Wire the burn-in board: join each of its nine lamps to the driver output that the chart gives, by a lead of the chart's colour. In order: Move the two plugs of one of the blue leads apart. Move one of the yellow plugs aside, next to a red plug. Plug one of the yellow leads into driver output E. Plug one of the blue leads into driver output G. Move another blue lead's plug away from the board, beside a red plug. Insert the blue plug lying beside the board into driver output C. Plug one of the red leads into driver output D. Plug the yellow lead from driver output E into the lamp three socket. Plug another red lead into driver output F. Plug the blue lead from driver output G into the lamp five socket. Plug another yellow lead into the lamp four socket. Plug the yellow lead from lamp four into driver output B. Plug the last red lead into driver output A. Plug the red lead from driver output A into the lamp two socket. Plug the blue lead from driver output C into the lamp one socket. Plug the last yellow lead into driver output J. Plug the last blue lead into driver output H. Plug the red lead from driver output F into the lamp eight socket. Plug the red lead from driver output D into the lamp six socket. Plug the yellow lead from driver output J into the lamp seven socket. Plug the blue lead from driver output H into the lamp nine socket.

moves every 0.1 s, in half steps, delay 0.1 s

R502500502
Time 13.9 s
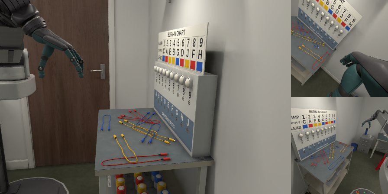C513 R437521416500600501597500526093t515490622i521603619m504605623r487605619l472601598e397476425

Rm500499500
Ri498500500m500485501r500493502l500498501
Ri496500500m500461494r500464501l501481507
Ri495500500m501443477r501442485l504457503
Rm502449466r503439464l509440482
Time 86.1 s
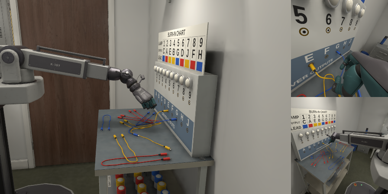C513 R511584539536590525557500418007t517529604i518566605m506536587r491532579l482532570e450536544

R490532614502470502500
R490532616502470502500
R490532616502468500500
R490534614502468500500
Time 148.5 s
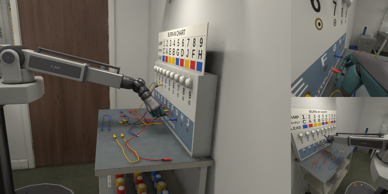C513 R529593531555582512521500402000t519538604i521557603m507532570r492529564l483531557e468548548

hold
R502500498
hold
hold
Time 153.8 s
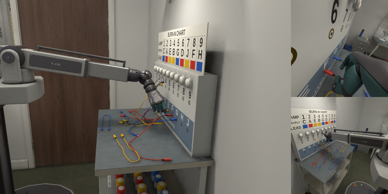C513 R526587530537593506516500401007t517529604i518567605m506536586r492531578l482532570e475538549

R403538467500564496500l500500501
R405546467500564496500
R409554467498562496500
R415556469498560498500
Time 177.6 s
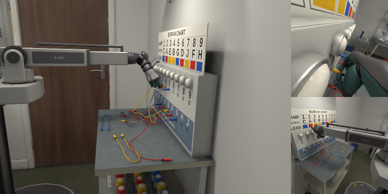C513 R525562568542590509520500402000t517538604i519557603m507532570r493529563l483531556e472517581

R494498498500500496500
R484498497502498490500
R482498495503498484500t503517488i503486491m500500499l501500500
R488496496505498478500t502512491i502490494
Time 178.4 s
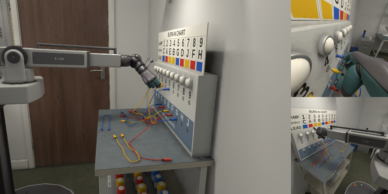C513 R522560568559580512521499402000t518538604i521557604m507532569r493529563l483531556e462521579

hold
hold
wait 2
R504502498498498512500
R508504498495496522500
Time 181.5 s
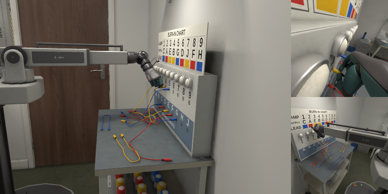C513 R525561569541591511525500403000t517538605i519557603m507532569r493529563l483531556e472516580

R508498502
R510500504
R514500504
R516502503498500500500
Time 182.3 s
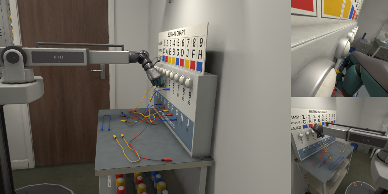C513 R527560569541591510525499403000t516538605i519557603m507532570r493529563l483531556e474516581

Rt505522481i504482486
hold
hold
R504502502t503513492i502490494
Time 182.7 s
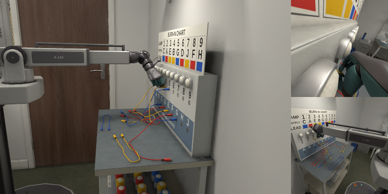C513 R528560569541591510525499403000t516538605i519557603m507532570r493529563l483531556e474516581

R500502500t499500500i499500500r500499500l499500500
Rt500499500i500501500r500499500l501500500
Rr500501500l501500500
Rt500498500i500501500r500501500l501500500
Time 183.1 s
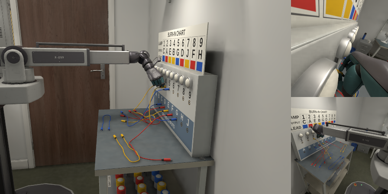C513 R528560570541591510525499403000t516537605i519558603m507532570r493528563l483531556e474516581

Ri500501500
Rt500494500i499505501m500500501l500500501
Rt501492501i498510502m500500503r499500503l500500505
Rt501494500i498510502m499502511r499501510l500499507
Rt501497499i499504501m500501508l499501507
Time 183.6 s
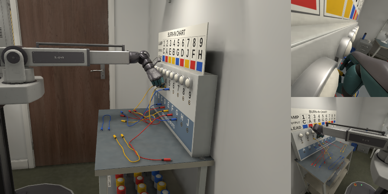C513 R528560570540591510525499403004t516530605i518565605m507532572r492529566l483530558e474516581

Rm500502507r499501505l500501505
R488490496502498500500i500498500m500501503r499502505l500502507
R472476491504494500500m500501503r500501505l500501506
R445478482506484502500m500501503r500501503l500501505
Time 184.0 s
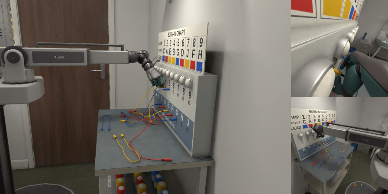C513 R526559569540591511526500403007t517528604i518567605m507534581r491531575l482531567e473515581

R421492475508472504500m500501503r500500501
R403514471512462504500m499501503
R397532469514456506500m499501503
R399546469512446510500m500501503
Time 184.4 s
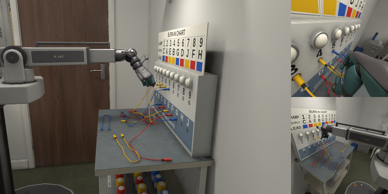C513 R508559565535590526547507412007t517528604i518566605m506535584r491531578l482532570e455513569

R407554473508434510500m500501502
R427556482504426510500
R452552492500424508500
R470550499496422504500
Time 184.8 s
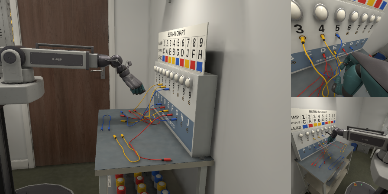C513 R489570561512590541581515444008t517528604i518567605m506536586r491531578l482532570e435520550

R480550505496420502500
R484550507498420498500
R482550507500420496500
R480548509502422494500
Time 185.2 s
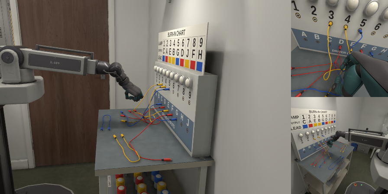C513 R483580562489591539599513497008t517528604i518567605m506536587r491531578l482532570e436528539

R478548509504422492500
R474550511506420494500
R474550511508420496500
R474552511510420498500
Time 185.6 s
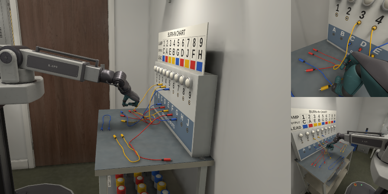C513 R477590564474592530585507552008t517528604i518567605m506536587r491531578l482532570e442537531

R472554511510422500500
R474560511510428502500
R478568511508438502500
R486568506504456502500
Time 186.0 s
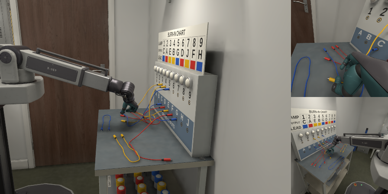C513 R470602566462591519547501588008t517528604i518567605m506536587r491531578l482532570e454549529

R494558504502476502500
R498538502
R500516500500498502500
hold
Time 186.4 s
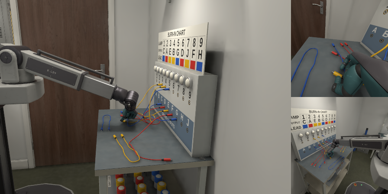C513 R468612566459590515533499594008t517528604i518567605m506536587r491531578l482532570e460560531

hold
R502500500
R504506502
R506516502t500501500i500499500
R506524502t500502499i500498499
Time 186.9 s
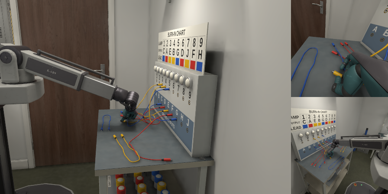C513 R469613567459590514533500595008t517529604i518566605m506536587r491531578l482532570e460560531

R504526500t501500500i500499500
R504522500t500503500i500498500
R502520498t501504499i501496499m500500499r500500499
R502518498t501512496i502489495m500499496r500499496l501500498
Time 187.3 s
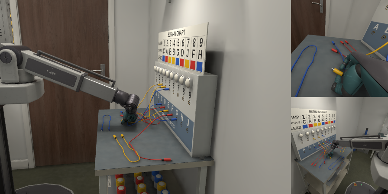C513 R469616567459590515533499595006t518529603i518565604m506536586r491531578l482532570e461564531

R502514498498500500500t501519492i503482490m500498496l501499496
R500510500t501519492i503483491m500498496r500499496
Rt500514495i502490495m500498496r500499496l502499496
R500510502t499510497i501494498m500499496r500499496l502500496
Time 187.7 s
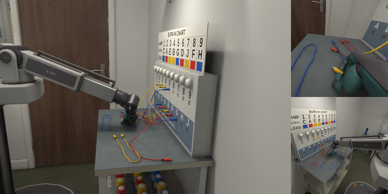C513 R469617566459590514533500595000t520535601i520556600m506534582r492530575l483531566e461564531

Rt498506499i500497500m500499496r500499496l501500496
Rt498502502i500501502m500499496r500499496l501499496
Rt497500502m500499496r500499496l500500497
Rm500500497r500500497l500501500
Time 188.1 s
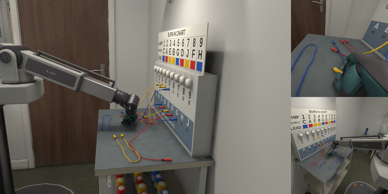C513 R469617566459590514533500595000t520537602i519558602m506533577r492529570l484530560e461564531

Rm500501502r500501500l499501504
Rm500502505r500501503l500501506
Ri499500501m500502506r500501504l500500506
Rm500501505r500501503l500501505
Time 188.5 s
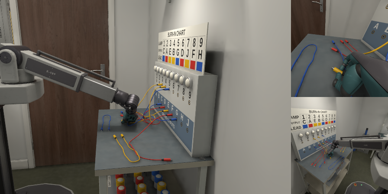C513 R469617566459590514533500594000t520537602i519558602m507534579r492530572l483531563e461564531

Rt498502500i500498500
Rt499505499i501495499m500500499r500500497l501500500
Rt498507497i501493497m500499496r500499496l501499496
R500512504r500499496
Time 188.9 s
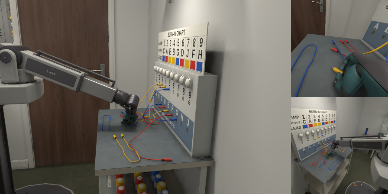C513 R469617566459590514533500595000t520537602i519558602m507534581r492530573l483531565e461564531

Rm500499496r500499496l501500496
Rm500499496r500499496l501500496
hold
Rm500499496r500499496l500500497
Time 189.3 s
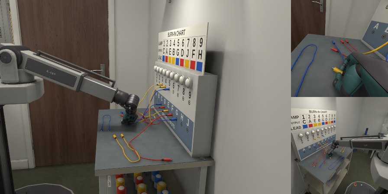C513 R469617566459590514533500595000t520537602i519558602m507533576r492529569l483531560e461564531

Rm500499496r500500496
R502500500t499508497i502492497m500500496
R502496502t499509496i502491496m500500497r500500497
R500492504t499510495
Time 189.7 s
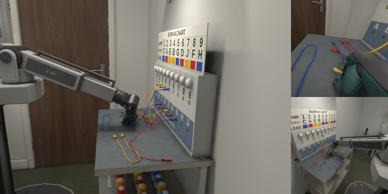C513 R469617566459590514533500595000t519537603i520558603m507532571r492529565l483531557e461564531

R500482504t500509495l501500500
R500474500t500506497i500495497m500500499r499500498
R502480498t500504498i499496498
hold
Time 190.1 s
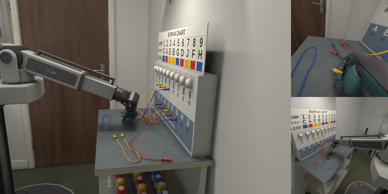C513 R469613567459590514533500595000t518537604i520558603m507532570r492528564l483531557e461561532

hold
R500500500
hold
hold
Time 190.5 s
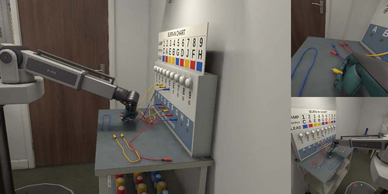C513 R469612567459590514533500595000t518537604i519558604m507532569r492528564l483531557e461560531

hold
R500500500
hold
hold
hold
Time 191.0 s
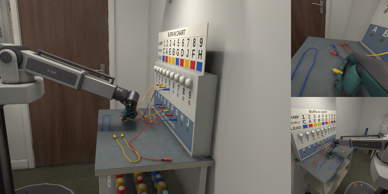C513 R469612567459590514533500595000t518537604i519558604m507532569r492528564l483531557e461560531

R502478498500502500500t500505497i501494497m500500501r500501499
R502456492500510500500t501508496i502492495
R499444478500524500500i502491495
R499444466500540500500t501509495
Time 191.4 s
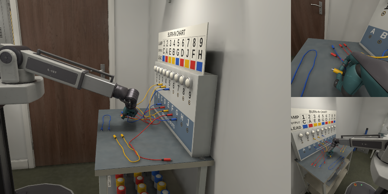C513 R469608566459590515535500594000t517537604i519558604m507532570r492529564l483531557e459556531

R499456458500552500500
R498472452502558500500t501511494i501490494
R498484450502562500500t502513492i502488492
R498492450500562500500t502515490i503487491
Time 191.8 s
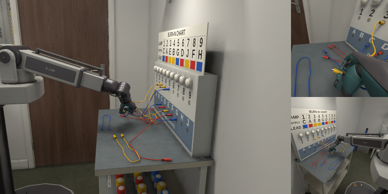C513 R469598558467590529565500576000t517537604i519557603m507532570r492529564l483531557e446547522

R502496450500562502500t502517489i503486490
R512498452500562502500t503519488i504484489
R533500457502562506500t503520487i504484488
R553500466504558510500m500500499
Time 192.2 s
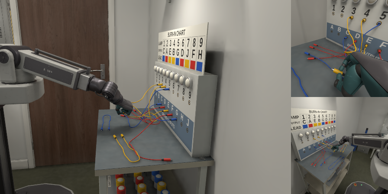C513 R470597548482589541592501539000t517537604i519556603m507532570r492529564l483531557e432546516

R584504487508542514500
R598506513510530514500
R580504545506536510500
R540498573502550504500
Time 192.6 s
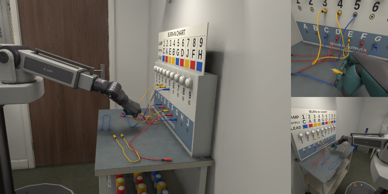C513 R486597545489585551599509508000t517537605i519556603m507532569r492529564l483531557e440546517

R501494584496556498500
R475492585492558494500
R473492583492556492500
R481490581494554492500
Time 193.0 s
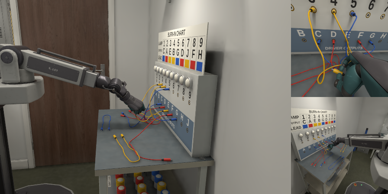C513 R489596561507586550595510469000t517537605i519556603m507532569r492529564l483531557e434545538

R493492582496556494500
R503490586498558492500
R519492589500560492500
R535494589500562492500
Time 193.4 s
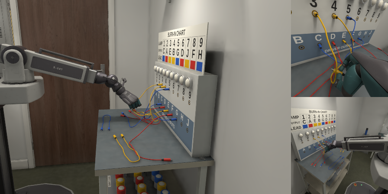C513 R487594578530587540575504434000t517537605i519556603m507532569r492529564l483531557e427544565

R555496588502562492500
R573496586502558492500
R580500573502546494500
R578502555500534496500
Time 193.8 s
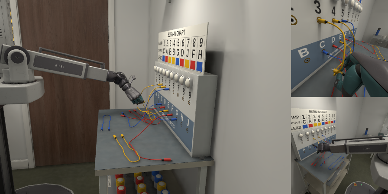C513 R498593595550584522540501408000t517537605i519556603m507532569r492529564l483531557e440546595

R567500538500522496500
R555500522500512498500
R534500511
Rt503516490i503488492r500500498
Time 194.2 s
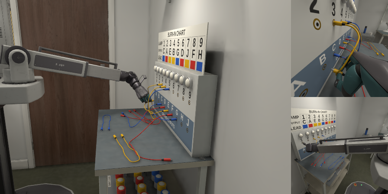C513 R513593604555583512522500403000t517537605i519556603m507532569r492529564l483531557e456548610

Rt502511493i502492495l500500499
R502500498t502510494i502493496
Rl501500500
Rl501500501
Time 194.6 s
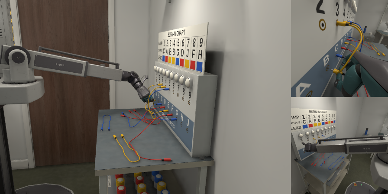C513 R515593605555583512522500402000t517537605i521556603m507532569r492529563l483531556e458548611

hold
R502500498500502500500
hold
hold
